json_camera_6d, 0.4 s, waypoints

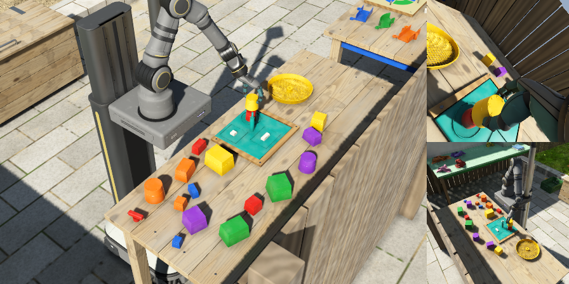R 155 -177 1945, 2 72 69, 86 35 -38, 42, tips 13 12 105, 18 66 105, 4 67 106. Base. Camera 1335, -2 -72 -69
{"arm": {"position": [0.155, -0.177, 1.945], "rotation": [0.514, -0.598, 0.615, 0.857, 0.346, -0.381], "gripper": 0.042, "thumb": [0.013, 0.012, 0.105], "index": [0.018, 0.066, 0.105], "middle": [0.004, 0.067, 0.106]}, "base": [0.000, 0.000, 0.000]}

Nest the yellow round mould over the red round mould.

{"arm": {"position": [0.156, -0.172, 1.950], "rotation": [0.509, -0.603, 0.615, 0.861, 0.345, -0.374], "gripper": 0.027, "thumb": [0.014, 0.025, 0.103], "index": [0.018, 0.060, 0.105], "middle": [0.004, 0.062, 0.105]}, "base": [0.000, 0.000, 0.000]}
